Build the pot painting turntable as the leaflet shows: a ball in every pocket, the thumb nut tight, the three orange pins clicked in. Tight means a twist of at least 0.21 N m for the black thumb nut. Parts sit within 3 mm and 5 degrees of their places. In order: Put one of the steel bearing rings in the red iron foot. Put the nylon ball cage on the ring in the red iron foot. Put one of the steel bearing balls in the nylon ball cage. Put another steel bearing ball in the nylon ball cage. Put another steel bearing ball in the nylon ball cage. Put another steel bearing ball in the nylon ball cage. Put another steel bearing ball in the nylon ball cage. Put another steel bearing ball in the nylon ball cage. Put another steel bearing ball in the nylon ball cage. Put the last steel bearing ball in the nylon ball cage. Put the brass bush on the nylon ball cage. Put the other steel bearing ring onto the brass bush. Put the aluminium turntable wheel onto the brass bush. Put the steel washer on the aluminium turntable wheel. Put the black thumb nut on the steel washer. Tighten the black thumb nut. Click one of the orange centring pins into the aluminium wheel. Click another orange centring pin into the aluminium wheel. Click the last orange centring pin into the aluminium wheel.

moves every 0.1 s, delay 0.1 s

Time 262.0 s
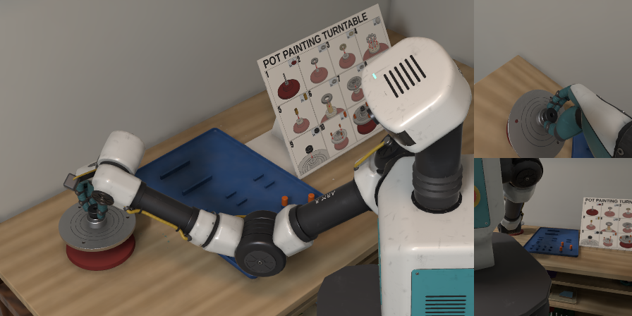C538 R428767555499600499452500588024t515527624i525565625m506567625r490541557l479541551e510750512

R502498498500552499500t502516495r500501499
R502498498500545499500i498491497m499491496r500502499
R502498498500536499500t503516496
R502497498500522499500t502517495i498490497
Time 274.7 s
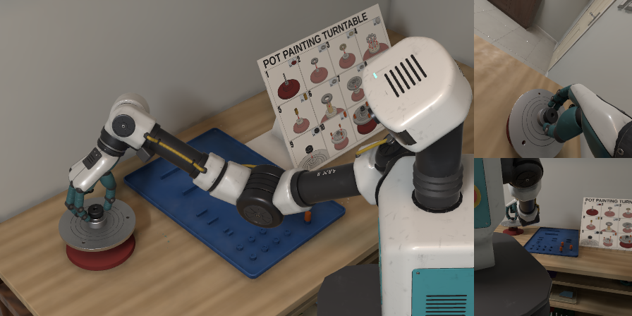C538 R428767555500600501425501434034t515523624i524571625m506572625r490541565l478540559e513741540

R501498500499467500500
R501497499500472500500
R502497498500482500500
hold
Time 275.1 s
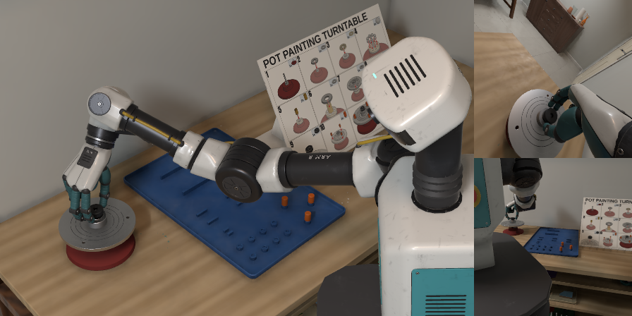C538 R428767555500600500454500411034t515523624i524571625m506572625r490541565l478540559e504727540

hold
hold
R501498499500501500500t500505500i500495500m500495500
R501498499500502500500
R501498498500504500500i500495500
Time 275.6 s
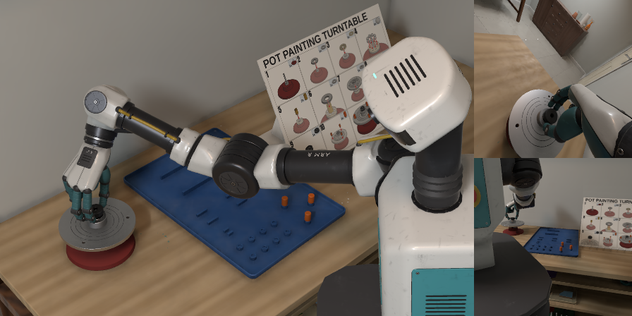C538 R428767555500600500455500411030t515524624i524569625m506569625r490541565l478540559e504727540

R502498498500507500500t500501500i500499500m500501500
R502498499501518500500t501510498i499496499m500497499r500500499l501500499
R501498499501529500500t502519495i499493498m500493497r500500497l501500498
R502498498500536500500t503524493i499490497m500490497
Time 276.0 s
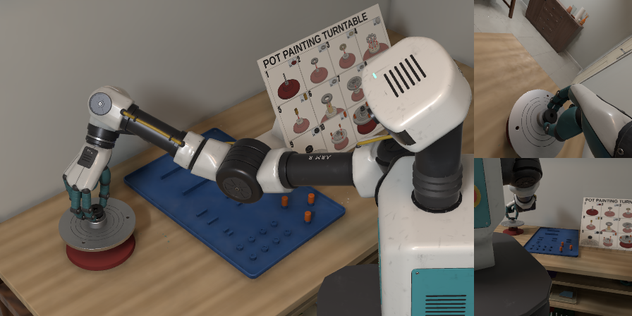C538 R428767555500600501441501419026t514526624i524567625m506567625r490541565l479540559e510736541

R501498498500543501500m499491497r500500497l501500497
R501498498500551501500t504523493i498489497m499489497r500500497
R501498498500558500500m499489496l500500498
R501498498500561500500r500500497l500500498
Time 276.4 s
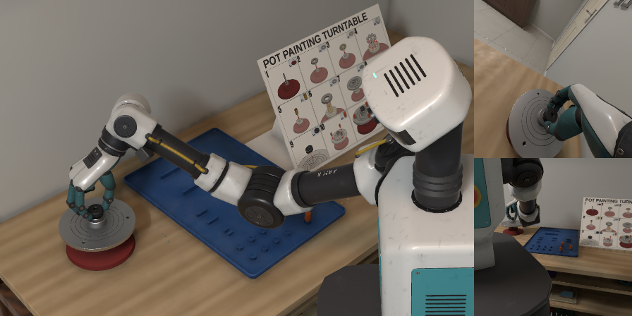C538 R428767555500600500403500478024t514527624i524566625m506567625r490541561l479540555e519751536

R500498499500562500500i499488497l500500498
R501498499500563500500
R501498499501563500500t504521493r500501497l500501498
R501498498501563499500
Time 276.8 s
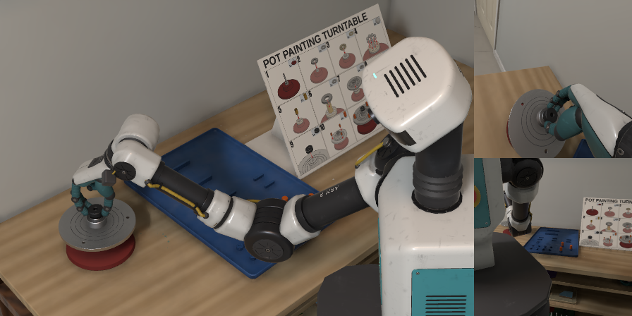C538 R428767555499600499412500548024t514527624i525566626m506567625r490540559l479540553e516755520

R501498498501563499500t503520494i498489497m500490497
R501498498501563499500t503519495r499501499l500501499
R501498498501557499500t502518495m500491497
R501498499501549499500r500501499l500501499
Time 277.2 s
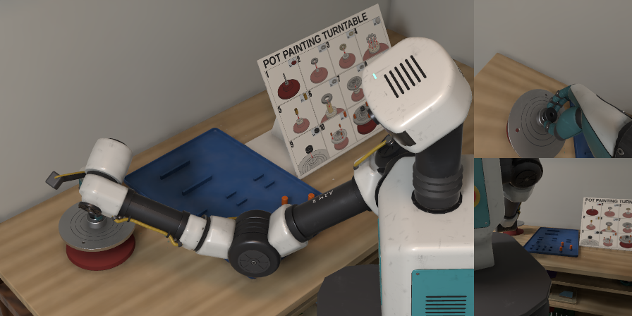C538 R428767555499600500477500597024t515527624i525567626m506566625r490542557l478541552e506745510

R501498499500543499500t502517495i498490497m500492497r500501499
R501498499500533499500t502515495i498491497m500493497
R502497498500518499500t502515496
hold
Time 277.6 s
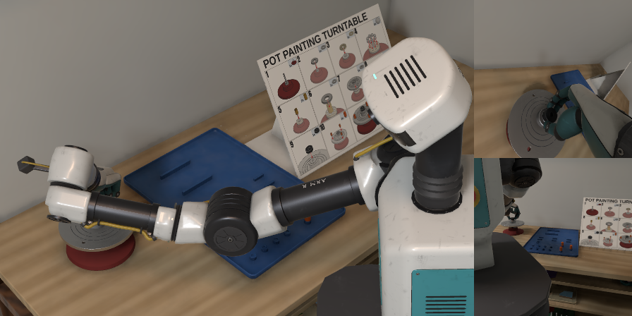C538 R428768555500600500529500596024t515527624i524566625m506566625r490543556l478542551e498731510

R502497498t502520494i498489497m500491497
Rt502522493i498488496
Rt502517495i498491497m500493497
R502498499500499500500t500506499i499497499m500497499
R502498499500498500500t500498500i500501500m500501500
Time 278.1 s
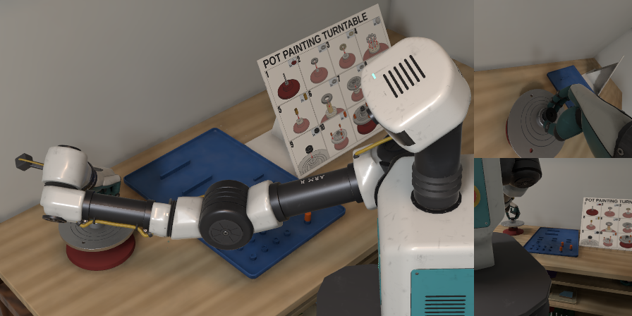C538 R428768555500600500530500595025t516527624i524567625m506567625r490543556l478542551e498731510

R502498499500497500500t500496500i500503500m500503500
R501498499500493500500i500503500m500503500
R501498499500480500500i500502500
R501498499500466500500t500499500r500500501l500500501
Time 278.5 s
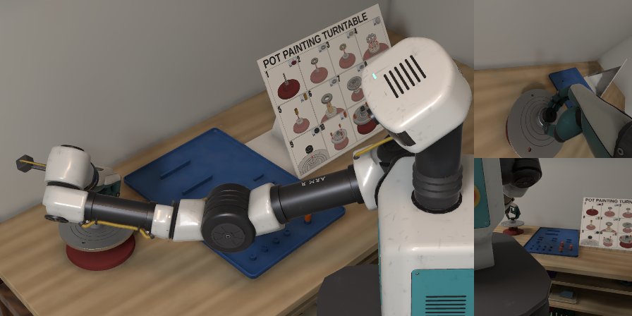C538 R428767555500600500512500599032t516523624i524571625m506570625r490543556l478542551e500735510

R502499499500456501500m500501500r500500503l500498504
R501498499500448501500t499499500r500499504l500499503
R501498500500442500500
R501498500501439500500l501500502
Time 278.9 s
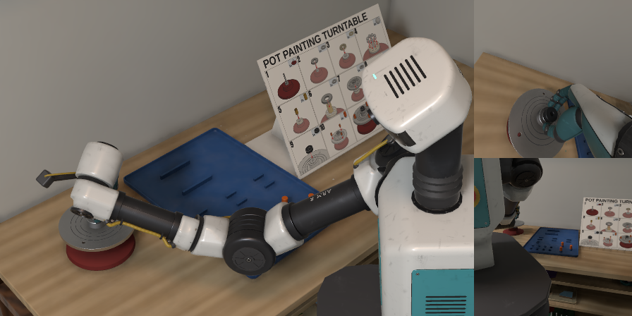C538 R428768555500600499454501589033t515523624i524571625m506571625r490542559l478541554e510750512

R501498499501437500500r500500502
R501498499500438501500l500500502
R501497499500438500500r500500502l500500502
R501498499500438500500r500500502
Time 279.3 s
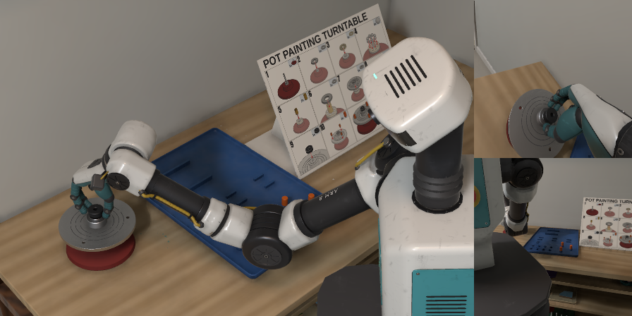C538 R428768555500600501403500525033t515522624i524571625m506571625r490542561l478540556e518755526

R500498499499438500500r500500502l500500502
R501498499499438500500r500500502
R501497499499442500500r500500502
R501497499499452500500
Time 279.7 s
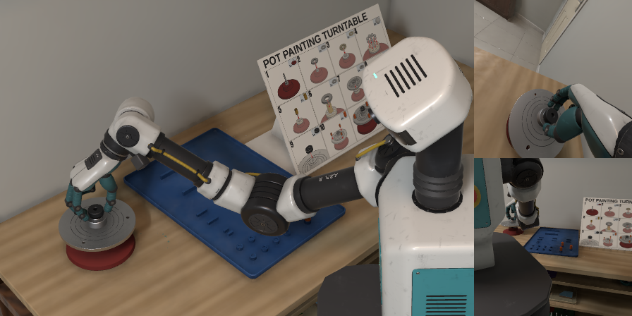C538 R428768555500600502416501446033t515522624i524571625m506571625r490542564l478540558e515745539

R501497499498462500500r500499501l501499501
R502498500499467500500r500499501
R502497500500472500500
R502497498500482500500r500499501l500499501
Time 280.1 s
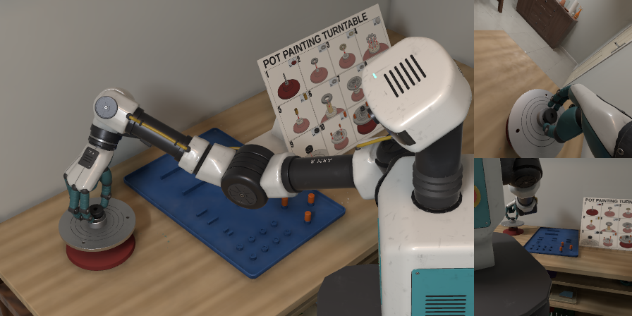C538 R428768555500600500449500414033t515522624i524571625m506571625r490541565l479540559e506730540

hold
hold
hold
R501498499500501500500t500504500i500495500m500496500
R501498499500504500500
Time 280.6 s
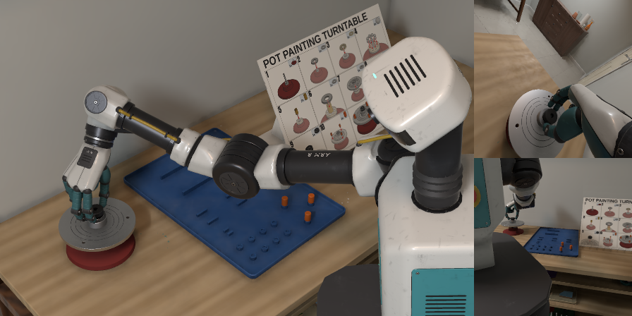C538 R428767555500600500455500411030t515524624i524569625m506569625r490540566l478539560e504727540

R501498499500512500500t500504500i500495500m500496500
R502498498500521500500t500502500i499500500m500500499
R502498498500530500500t501510498i499497499m500497499r500500498l501501498
R502498499500537500500t502518495i498493498m500493497r500500497
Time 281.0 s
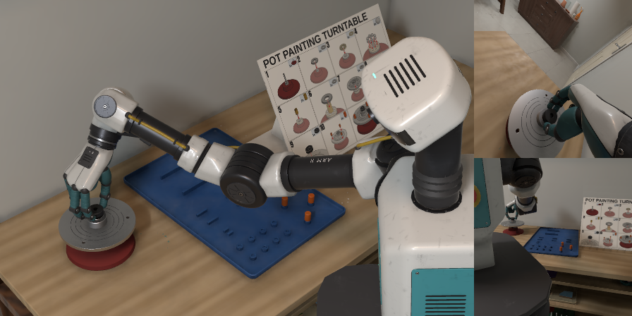C538 R428767555500600500430500429026t514526624i524566625m506567625r490540565l479539559e510737541

R501498499500541500500t503522493i499490497m500490497l501501497
R501498498500541500500r500500497l501500497
R501498498500541500500t503521494i499488497m499489497r500500497
R501498498500541500500i498489497m499489496r500500497l500500498
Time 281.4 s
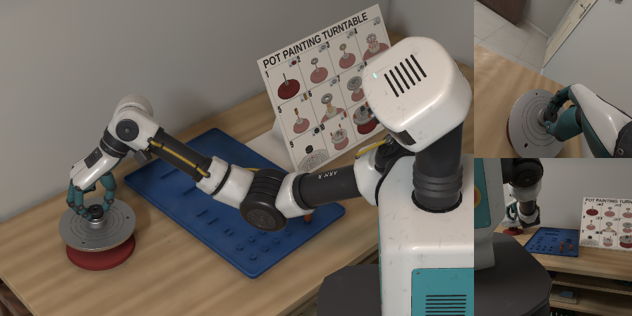C538 R428767555500600500405500470024t514527624i524566625m506567625r490540562l479540556e518750537

R501498498500542500500r500500497l500500498
R501498498501542500500
R501498499501542500500t504520494r500501497l500501498
R501498499501541499500
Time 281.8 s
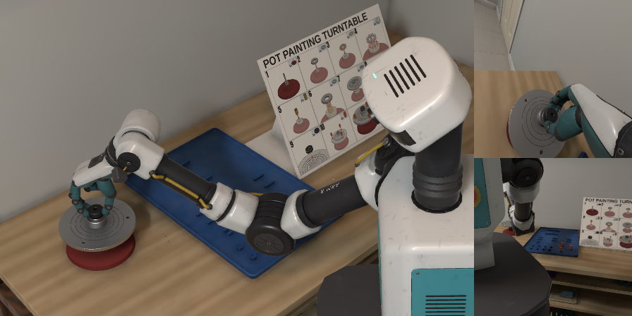C538 R428767555499600500403499525023t514528624i524566625m506567625r490540559l479540554e519755527

R501498499500541499500
R501498499500541499500r500501499l500501498
R501498499501542500500
R501498498501542499500
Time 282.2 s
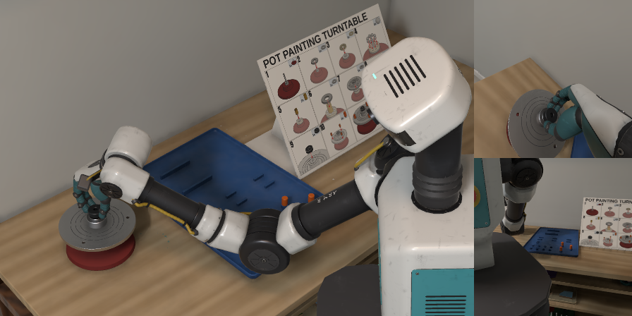C538 R428767555499600500436499577023t516527624i524566625m506566625r490541557l478541551e514754516

R501498498500542499500r499501499
R502498499500542499500
R502498498500541499500
R502498498500541499500
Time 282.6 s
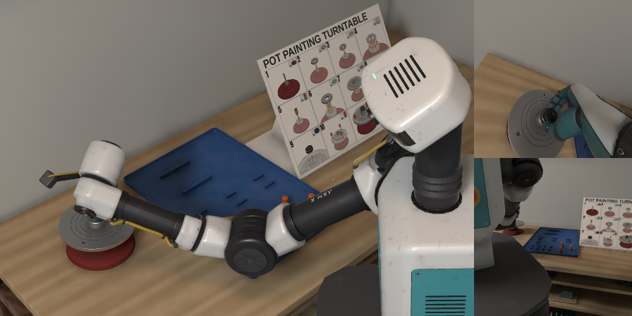C538 R428768555499600500480500598023t516527624i524566625m506566625r490542556l478542551e507746510

R502498498500540500500
R502498498500538500500
R502498498500527499500
hold
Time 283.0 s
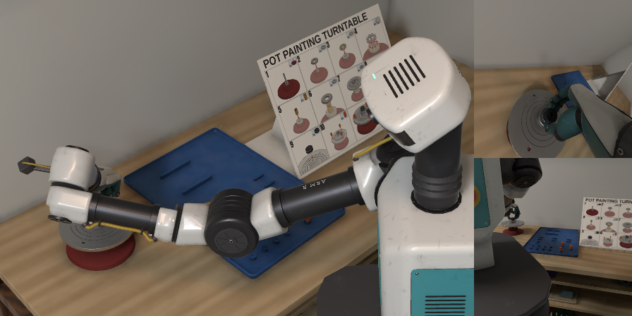C538 R427768555499600501528500596023t515527624i524566625m506566625r490542556l478542551e498732510

hold
hold
R503498498499498500500t502516495i499491497m500492497r500501499
R502498498500492500500t501506499i499496499m500497499r500501500
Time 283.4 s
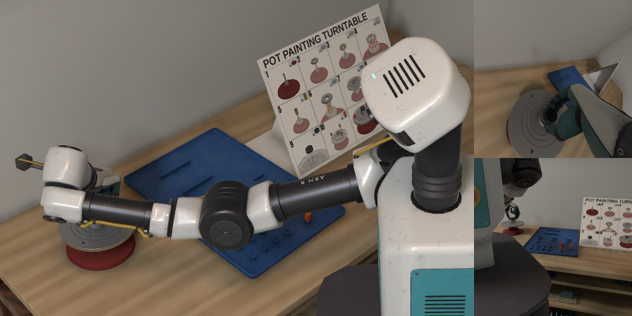C538 R427768555499600500529500596023t515527624i524566625m506566625r490542556l478542551e498731510

R502498498500478500500t500499500i500501500m500501500r500499500
R502498498500464499500t500497500i500503500m500503500r500499500
R502499499500454499500t499497500i500503500m500503500
R501499499500446500500
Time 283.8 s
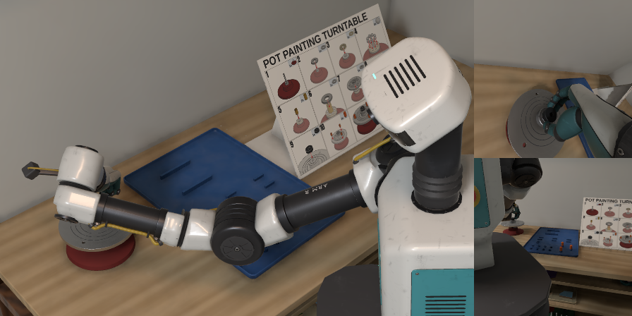C538 R428768555500600500480500598030t515524624i524570625m506570625r490542556l478542551e505744510

R501499499500441500500
R501498500500439500500
R501498500500438500500t500499500i500501500r500500502l500499501
R501498499500437500500
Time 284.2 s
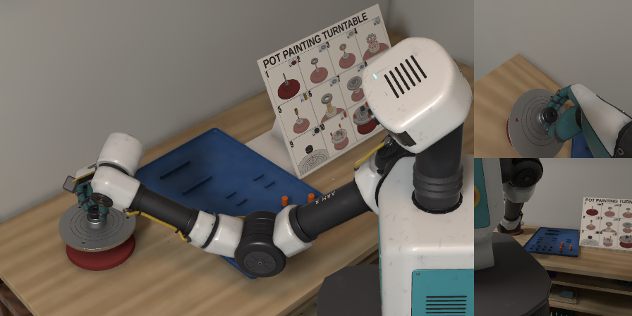C538 R428768555501600500421500561031t515524624i524570625m506570625r490542556l478541551e515755518

R501498499500437501500r500499504
R501498499499438500500m500501500r500498504l501499505
R501497499499438500500r500499506l501499504
R501497499499439500500
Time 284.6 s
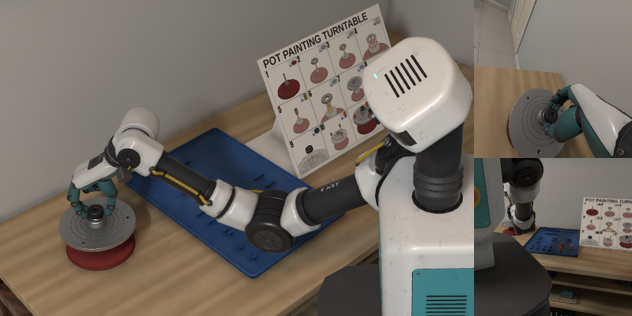C538 R428768555501600501402501481033t515523624i524571625m506571625r490540562l479540555e518751535

R501497499499443500500r500501503l500500502
R501497499499453500500r500500502
R501497499499462500500r500500502l500500502
R501498500499467500500
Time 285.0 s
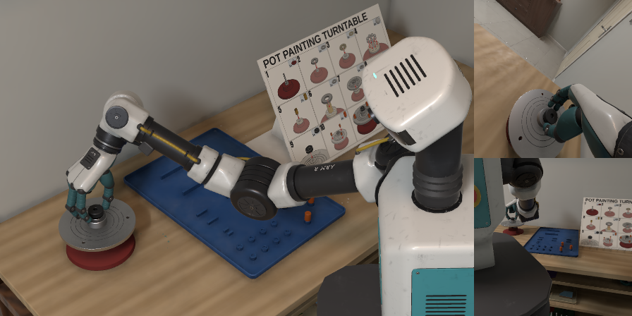C538 R428768555500600501434501425033t515523624i524571625m506571625r490540565l478540557e510737540

R502497499499473500500l500500502
R502497498500484500500
R502497498500494500500
hold
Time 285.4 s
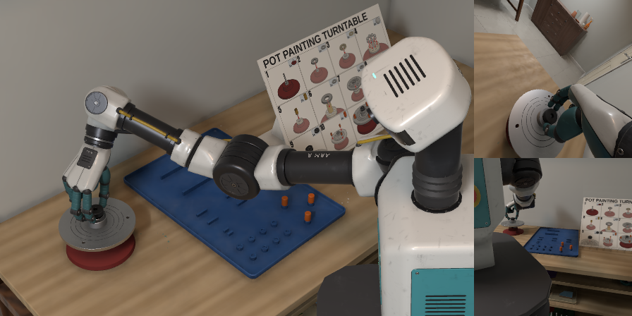C538 R428768555500600500455500411033t515523624i524571625m506571625r490540566l478540559e504727540

hold
Rt500503500i500496500m500497500
R501498499501503500500t500505500i500495500m500496500
R501498499501512500500i500495500m500496500
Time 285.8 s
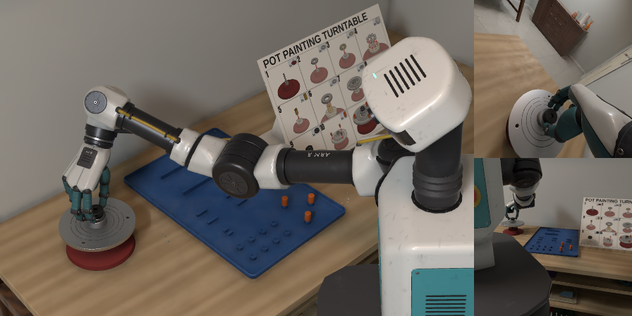C538 R428767555500600500454500411030t515524624i524568625m506569625r490540566l478540559e505727540

R502499499500521500500t500499500i500496500m500496500
R502499498500531500500t500505499m500499500
R502498499500537500500t502514496i499494498m500496498r500500497l501500498
R502498499500541501500t503523493i498491497m500492496
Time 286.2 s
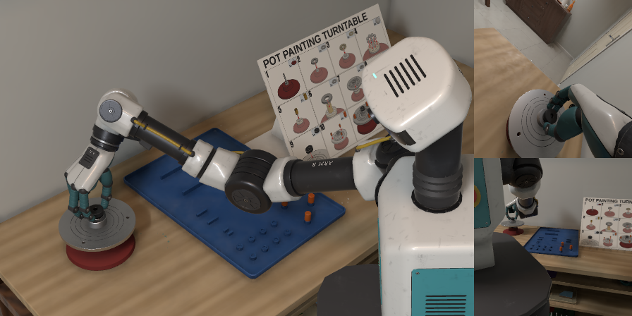C538 R428768555501600501425501434025t514526624i524565626m506567625r490540566l478540559e513741540

R501498499500541501500t504522493i498491497m500491496r500500497l501501497
R500498498500542501500t505522494i498489497m500489496r500500497
R500497499500542500500t507521494r500500497l501500498
R500497499500541500500r500500497l500500498
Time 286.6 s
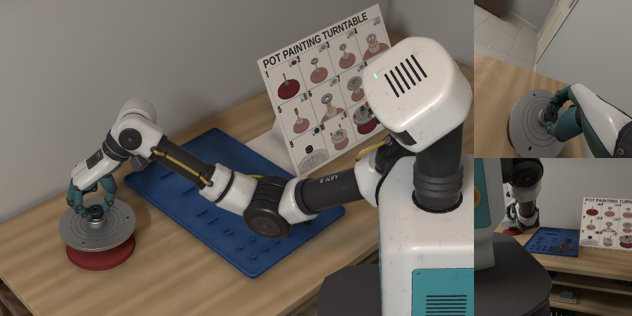C538 R428768555500600500400500490023t510527623i525564625m507568625r490540561l479540555e519752535

R500498500500540500500t510521494r500500497l500500498
R501498500500532500500
R501497501501523500500t509520494i497493497r500501497l500501498
R502497502501516500500t507518495i498494498l500501498
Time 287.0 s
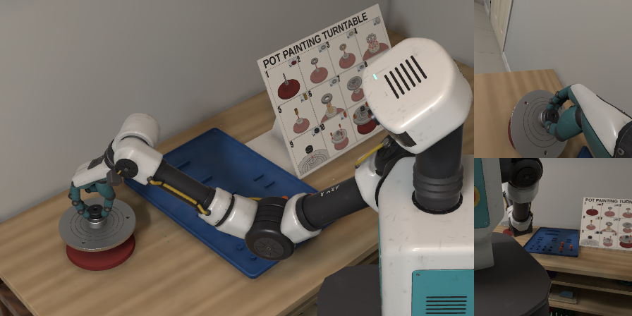C538 R427768554499600499404499528023t513528624i524563625m507568625r490541558l478541553e519755526

R501498500500494500500t508518495l500501498
Rm498488496r500501499l500501498
hold
hold
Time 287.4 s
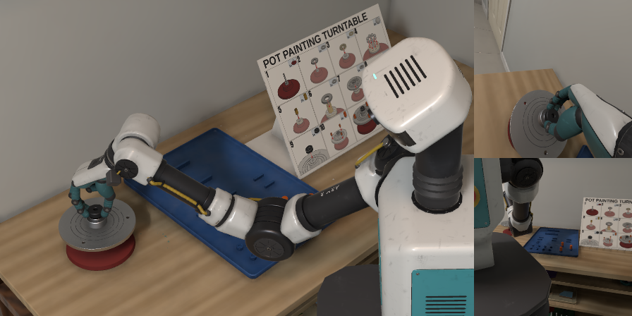C538 R428768554499600499402499521023t515528624i524563625m506568625r490542557l478542551e519755527

Rr499501499
Rt507528490i497488496m499484494r499501500l500500501
Rt508538483i497483493m499479490
Rt508538482i497482493r500501500
Rt508539482i497481493m499477490l501500500
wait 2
R501498501500501500500
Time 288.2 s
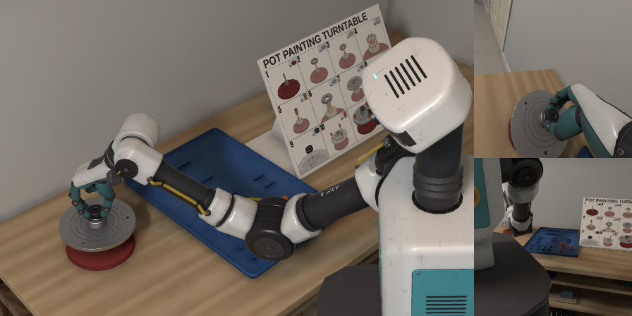C538 R427768554499600499402499520021t514528624i524561625m505567625r490543556l478542551e519755527

R502498501500503500500t509540481i497483493r500500499
R502498501500509500500
R502498501500515500500
R502498501501519499500
R502498501501521499500
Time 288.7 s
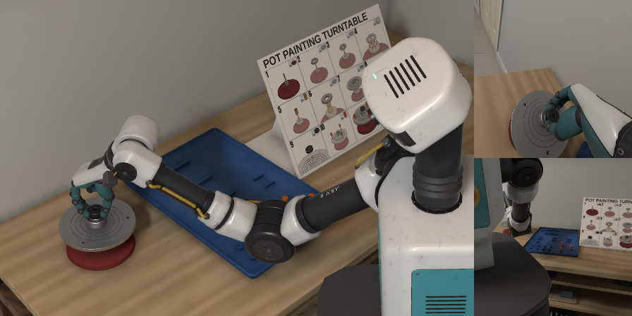C538 R427768554499600498405499532021t514529624i524561625m505568625r490543556l478542551e518756524

R502498502501522499500t503534483m500475488
R503499500500521499500t496518490i498488495m501480491
R503497497500521500500t497516491i498485495
R503496497500521500500t498517491i498484494m503489495
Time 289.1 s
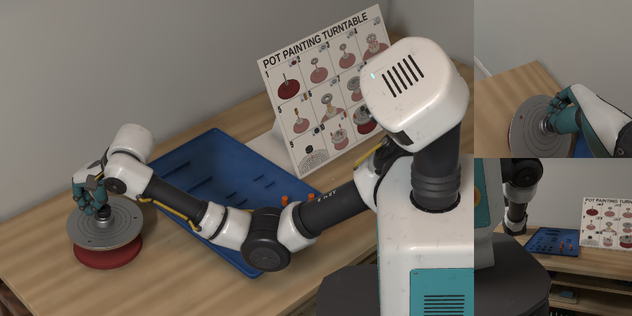C538 R427768555499600499418500557000t522552616i523557623m504555621r490543556l478542551e516755519

R503497497500517499500t499517490i497481493m500487494
R502498497500510499500t499518490i496480492m499485493
Ri495479491
Rt499519489i494479491m498483491
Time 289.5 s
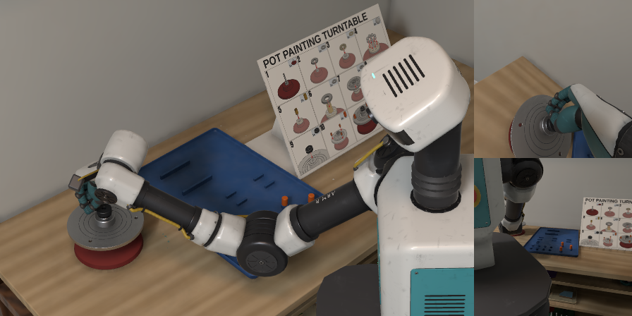C538 R427768555498600499431499572000t519553617i527556625m507555623r490543556l478542551e514754516

R501498499500500500500t501515492i494483493m497485493r500501498l500500499
Rt500508496i498485495m497489496l499501498
Rt498501499i498489497m497494498r500501498
R502498497t497494502i498494499m497497499r500501498l500501498
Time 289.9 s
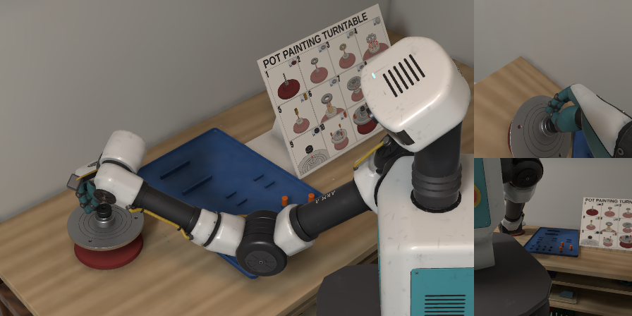C538 R427767555498600500431499572000t517553618i525555625m506554624r490544554l477543549e514754516

Rt497487504i499499500m500500501r499501499l500500499
Rt498492503i499497499m500498499r500499502l501499502
R502497498t500507497i497489496m500490495r500499504l501498504
R501494498t502521489i495482492m499483490
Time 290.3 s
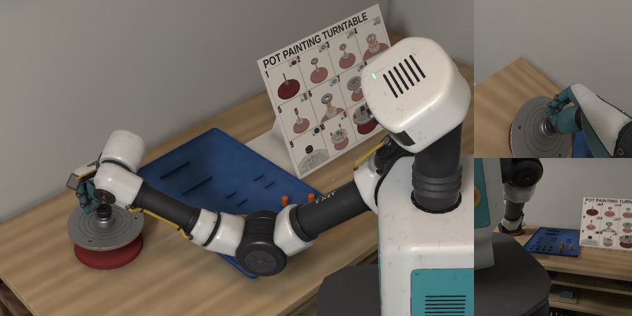C538 R427767555498600500431499572000t516549619i525554626m506555625r490543556l478542551e514754516

R501490498t503525485i494481490m499482488r500500501l501499501
R501486498m498482489
R501489498t503521488i494489494m498484491l500500499
Rt504521487i495488494m499484491
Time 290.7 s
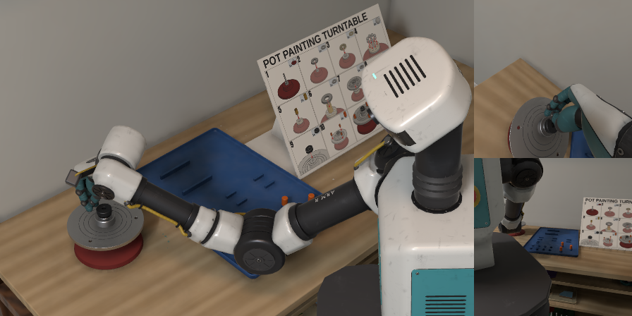C538 R427763555498600500431499572000t516553618i524548623m506553624r490543557l478541552e512752516

Rt504522487i496485493r500500499
Rt507524485i499485493m499483491
Ri498485492
R503498499500497500500t504519488i498488494m500486492
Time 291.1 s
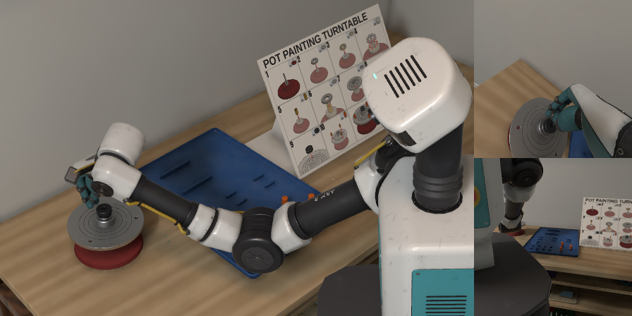C538 R427763555499600499431499572000t515553619i522548624m505552624r490543556l478541551e512752516

R507497499500490500500t501500498i501502500m500499498r500499503l501499503
R511497500501484499500t500476504i504517503m500516502r500499504
R513497500501481499500t501466504i505525504m500521502r500498506l501498507
R511498499500484499500t500467504i504523504
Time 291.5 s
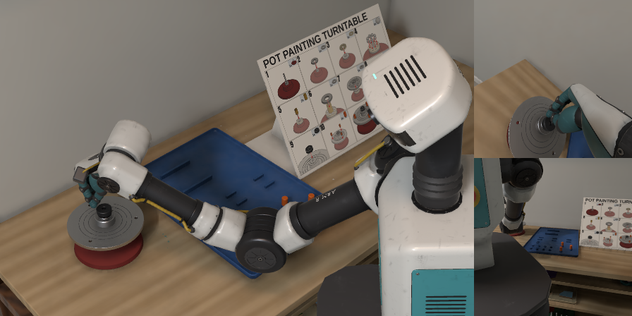C538 R429763555499600500421499562000t513546619i523554625m505559624r490542559l479540554e516755520

R507497499500491499500t500481501i502516501m500511501r500500502
Ri501507500r500500502l500500502
Rt501499501r500500502
Ri499500499m501500500
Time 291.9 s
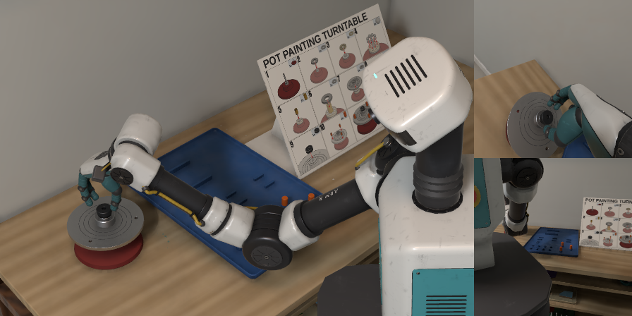C538 R432762555500600500415500552042t513518623i525575627m505575626r490541563l479539559e517755521

Rr500500502
hold
Rt501501501i499500499m500499499
Rm500499499
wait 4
R500499500
hold
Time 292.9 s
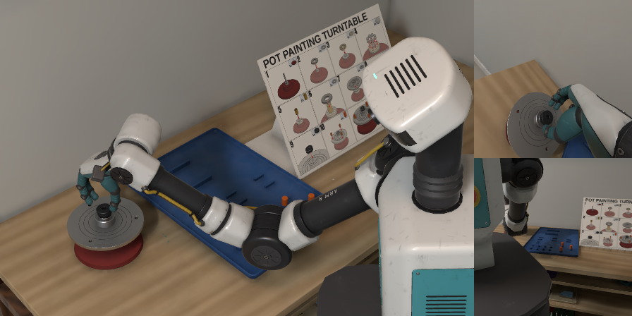C538 R432762555500600500415500553040t514519624i524575625m506574625r490541566l479539559e517755522

hold
hold
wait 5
R501503499
R502508500
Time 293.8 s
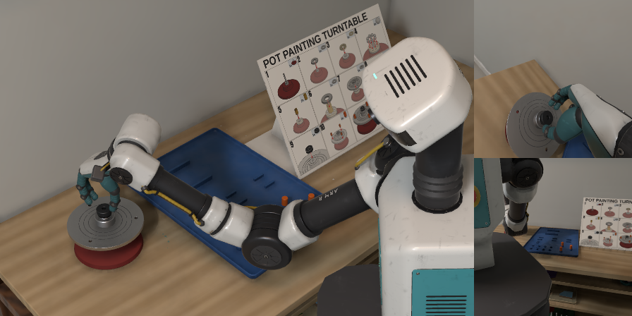C538 R431763556500600500415500552040t514519624i524575625m506574625r490541566l479539559e517755522

R502511500
R502509500
R501506499
hold
